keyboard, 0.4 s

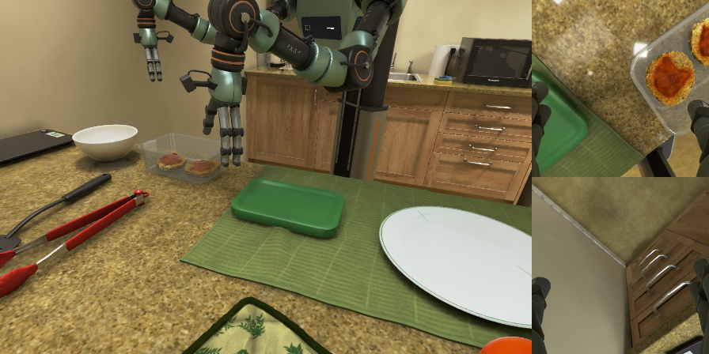R -397 160 1148, 0 100 0, 43 0 -90, 126, tips 0 -75 146, 12 74 147, -12 74 147. L -92 213 597, -16 99 6, -45 -12 88, 126, tips 0 73 146, 12 -73 147, -12 -74 146. Camera 320, 1 44 90, 100 -2 0

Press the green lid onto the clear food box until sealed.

L> d76 f13 s46 k6 e25 l4
